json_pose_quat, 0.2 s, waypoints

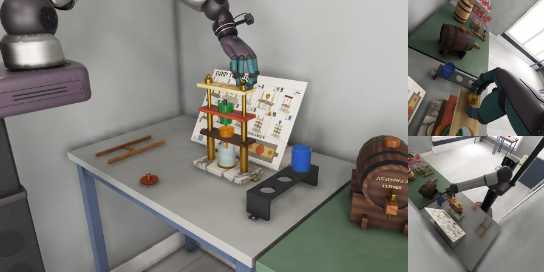R 559 -173 299, 0 0 -100, -14 -99 0, 31, tips 14 23 124, 23 69 125, 6 70 125, -10 40 66, -21 39 60. Base. Camera -166 -886 526, 58 73 -36, 77 -64 -4
{"arm": {"position": [0.559, -0.173, 0.299], "rotation": [0.001, -0.998, 0.069, 0.000], "gripper": 0.031, "thumb": [0.014, 0.023, 0.124], "index": [0.023, 0.069, 0.125], "middle": [0.006, 0.070, 0.125], "ring": [-0.010, 0.040, 0.066], "little": [-0.021, 0.039, 0.060]}, "base": [0.000, 0.000, 0.000]}

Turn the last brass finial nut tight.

{"arm": {"position": [0.559, -0.173, 0.298], "gripper": 0.019, "thumb": [0.015, 0.028, 0.124], "index": [0.023, 0.060, 0.125], "middle": [0.006, 0.061, 0.125], "ring": [-0.010, 0.040, 0.065], "little": [-0.021, 0.039, 0.059]}}
